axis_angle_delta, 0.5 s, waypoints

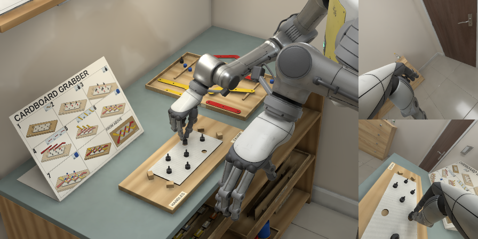R 514 -195 62, 5 4 -100, 75 66 6, 0, tips 17 42 134, 18 58 136, 7 47 72, -11 45 64. L 325 507 480, 0 -1 -100, -64 -76 1, 104, tips 9 10 133, 25 -112 135, 6 -113 135, -11 -113 131. Base. Camera 345 1254 1159, 10 -81 -58, -99 -10 -4

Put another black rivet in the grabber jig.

right position: 0.0 -0.5 -0.8; rotation: 0.90 -0.38 0.23 1.2; thumb: 0.0 0.5 -0.1; index: 0.1 -0.5 -0.2; middle: 0.0 0.0 0.0; ring: 0.0 -0.1 0.0
left position: 0.0 0.0 0.0
base: 0.0 0.0 0.0
